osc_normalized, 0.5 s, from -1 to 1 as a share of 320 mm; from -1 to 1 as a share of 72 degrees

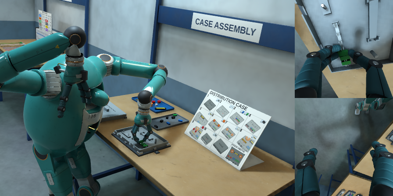R 298 -400 381, 1 0 -100, 0 100 0, 126, tips 0 -75 146, 12 74 147, -12 74 147. L 362 99 42, 2 -3 -100, 72 69 -1, 19, tips 0 19 145, 12 -15 145, -12 -20 147. Base. Camera 856 -1189 780, -33 88 -34, 92 38 9

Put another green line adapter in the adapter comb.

[0.000, 0.000, 0.000, 0.000, 0.000, 0.000, -1.00, 0.000, 0.000, 0.000, 0.000, 0.000, 0.000, 0.000, 0.000, 0.000, -0.001, 0.000, -0.021, 0.000, 0.000, 0.000, 0.94, 0.000, 0.001, 0.003, 0.000, 0.000, 0.000, 0.000, 0.000, 0.000, 0.000, 0.000, 0.000]
